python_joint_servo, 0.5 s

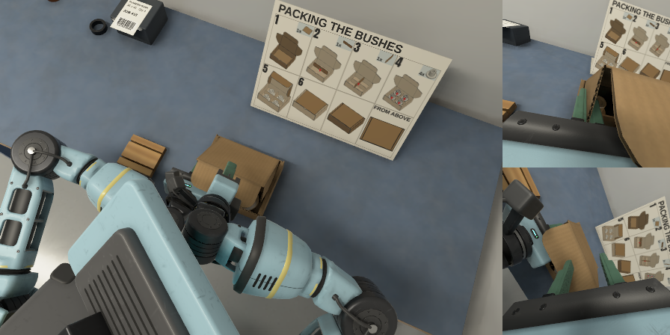R joints 144 29 -75 119 -110 92 5, 520 -50 195, 71 18 -68, 70 -17 69, 49. L joints 135 19 -100 121 -157 97 106, 579 33 89, 96 1 -29, 2 -100 3, 2. Torso joints 279. Base. Camera 298 -209 990, 31 14 -94, 40 -92 0
right.servo_j([2.513, 0.499, -1.315, 2.075, -1.921, 1.601, 0.092])
right.gripper.move(0.049)
left.servo_j([2.357, 0.332, -1.754, 2.110, -2.734, 1.700, 1.841])
left.gripper.move(0.002)
torso.move(0.279)
base.move(0.000, 0.000, 0.000)

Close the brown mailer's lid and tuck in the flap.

right.servo_j([2.502, 0.502, -1.320, 2.089, -1.919, 1.601, 0.101])
right.gripper.move(0.050)
left.servo_j([2.360, 0.337, -1.737, 2.101, -2.698, 1.686, 1.825])
left.gripper.move(0.016)
